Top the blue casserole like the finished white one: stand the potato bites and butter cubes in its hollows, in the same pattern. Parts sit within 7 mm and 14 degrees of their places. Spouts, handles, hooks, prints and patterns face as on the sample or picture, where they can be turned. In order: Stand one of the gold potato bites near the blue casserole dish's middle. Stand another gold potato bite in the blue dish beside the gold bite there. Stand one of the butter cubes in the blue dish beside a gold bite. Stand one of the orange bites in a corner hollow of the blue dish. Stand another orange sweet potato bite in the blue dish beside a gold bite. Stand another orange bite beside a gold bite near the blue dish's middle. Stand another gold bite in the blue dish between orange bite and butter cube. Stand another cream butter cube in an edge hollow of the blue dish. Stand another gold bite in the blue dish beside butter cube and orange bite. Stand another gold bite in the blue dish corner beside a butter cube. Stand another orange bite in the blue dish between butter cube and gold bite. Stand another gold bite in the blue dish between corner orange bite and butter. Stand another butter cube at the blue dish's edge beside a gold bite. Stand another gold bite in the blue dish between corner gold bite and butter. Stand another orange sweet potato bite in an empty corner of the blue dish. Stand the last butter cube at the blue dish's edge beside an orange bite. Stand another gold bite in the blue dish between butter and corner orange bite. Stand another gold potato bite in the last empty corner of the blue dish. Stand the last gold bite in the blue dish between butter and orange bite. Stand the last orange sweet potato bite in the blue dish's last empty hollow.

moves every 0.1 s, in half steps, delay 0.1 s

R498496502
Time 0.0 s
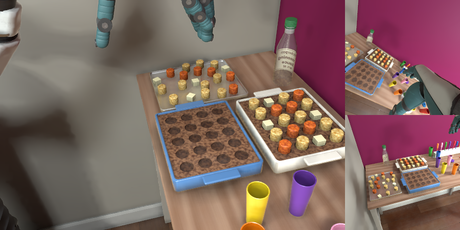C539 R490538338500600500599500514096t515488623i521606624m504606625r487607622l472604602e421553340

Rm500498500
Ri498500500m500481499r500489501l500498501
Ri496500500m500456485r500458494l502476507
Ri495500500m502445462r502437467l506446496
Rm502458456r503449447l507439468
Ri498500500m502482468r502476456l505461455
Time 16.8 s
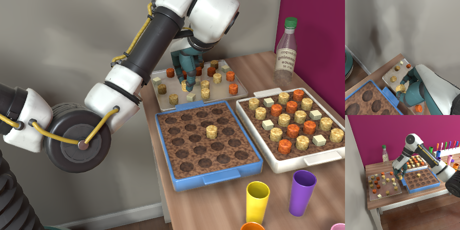C539 R499601405500600500457500590008t515531624i515564625m507545563r490541557l478541551e453580342

R506494403500504502500
R507496400500504502500
R506500411
R505504427500502500500
R503506448500502500500
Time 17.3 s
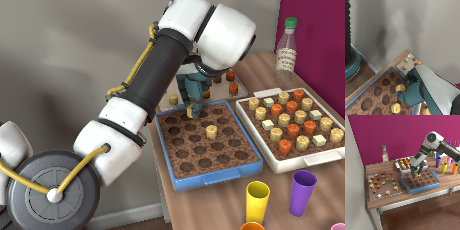C539 R502602379500600500460500592008t515531624i515564625m507545563r490542556l478541551e458571305

R501506467500502500500
R499504484
hold
R498498498
hold
Rt500510497r500501499
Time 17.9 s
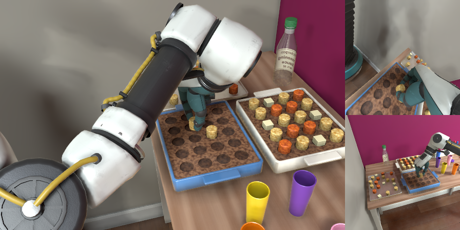C539 R502603374500600500460500592008t515531624i515564625m507545563r490542556l478541551e458567299

hold
hold
R498512498
R498528498
R498532498
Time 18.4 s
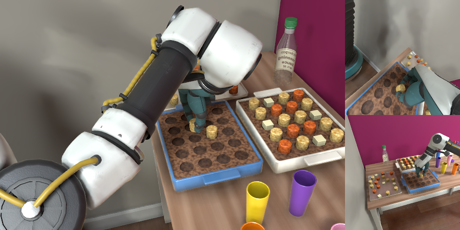C539 R502605374500600500461500592008t515531624i515564625m507545563r490543556l478541550e458567299

R498522500
R498514500
R496508501
R496502501
hold
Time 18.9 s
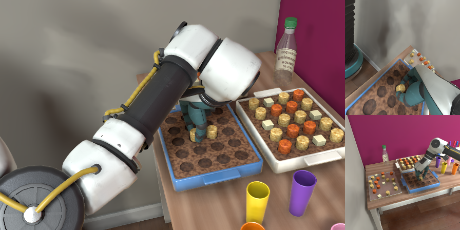C539 R502611374500600500461500592008t515531624i515564625m507545563r490543556l478541550e456571301

hold
R498498500502500498500t500507498i501493498
Rt500503499i500498499
R498494498t500499500i500501500
R498488498t500497500i500503500
R498476500t500497500i500503500
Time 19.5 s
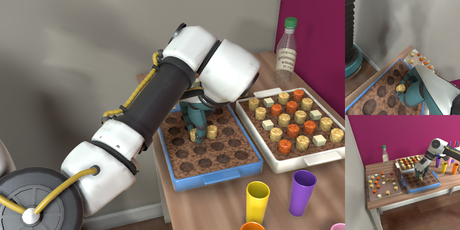C539 R502611374501600500460500592010t514530624i515565625m507545563r490543556l478541550e456570300

R495464505
R489460525t500497500i500501500m500499503r500499502l500499502
R482464549500502500500t501499501i500502501m499498511r500497510l501498509
R472476578t501504500i500497500r500498509l501498508
R465486595500502500500t501500500i500499500r500499507l501499506
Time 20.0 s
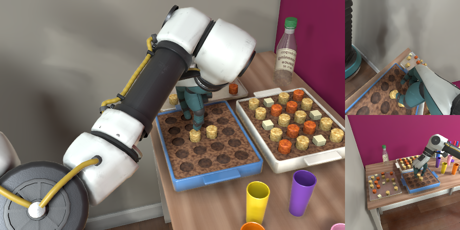C539 R501604379501600500461500592015t514526624i515568625m507544567r490541559l478540553e457571303

R461492604i500498500l500500502
R461496604500502500500
R461498602
R461498604500502498500
R463500604500502498500
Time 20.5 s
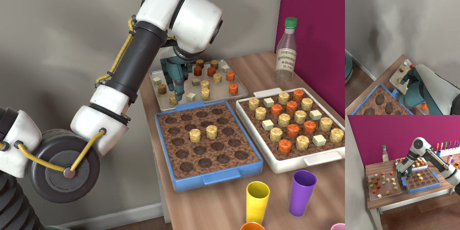C539 R492603405500600500462500593014t515527624i515567625m506543574r490540566l479539559e449585335

R463504604
R462508602500502500500
R464512598
R469516582500502498500
R476520562
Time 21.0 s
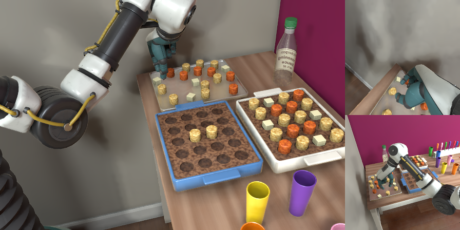C539 R483605432500600500464500593014t515527624i515567625m506543574r490540566l479539559e437585364

R486520538
R492518518
R495510505
hold
hold
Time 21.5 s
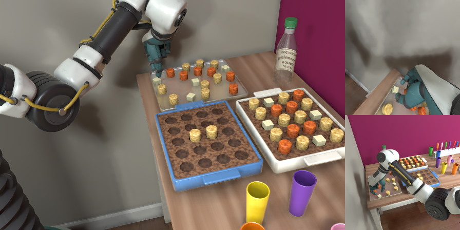C539 R479610441500600500465501593014t515527624i515567625m506543574r490540566l479539559e432583372

hold
R498512500502502500500
R496528501
R496532501
R498522500t500505500i500495500
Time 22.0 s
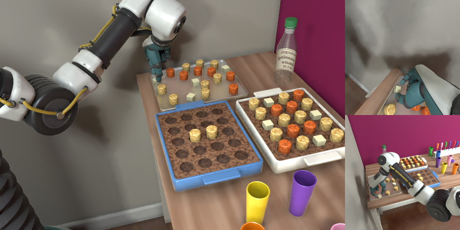C539 R479614441500600500465500594014t515527624i515567625m506543574r490540566l479539559e431584371

R498512500500500500500t500510500
R498506500i500495500
R498502500t500503500i501494500
Rt500500499i501495498
Rt500504498i501491497m500500498r500500498l500500498
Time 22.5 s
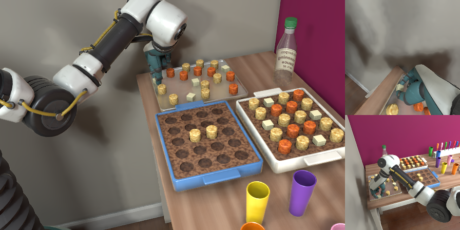C539 R479617442500600501465499594006t515533625i515563626m506543574r490540566l479539559e431584370

Rt501510497i502489496m500500497r500500497l501500497
R498498498t501511497i501490497
R498492498m500500497r500500497l501501497
R498482498498500500500m500500497r500500497
R499464496m500500497l500500498
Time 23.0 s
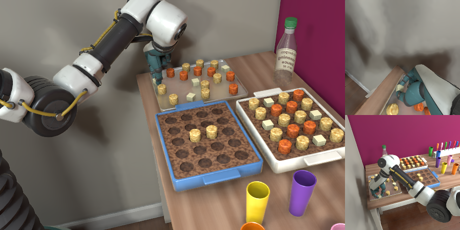C539 R479617441500600500465500594005t515532624i515561625m506544570r490540562l479540556e431585370

R501446496500502500500m500500497r500501497l500500498
R513440477500504500500
R532446448500508500500m500500497r500501497l500501498
R549462422500510500500
R555476411500512500500m500500497r500501498l500501498
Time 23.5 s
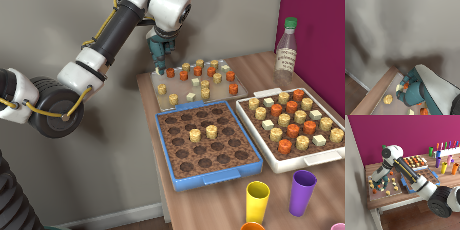C539 R484605434500600500469500595005t515533624i515561625m506544566r490541558l478540553e435584368

R557484410500512500500
R555488411500512500500
R555490413500510500500m500501499r500501499l500501499
R555492411500510500500
R557496410498512502500
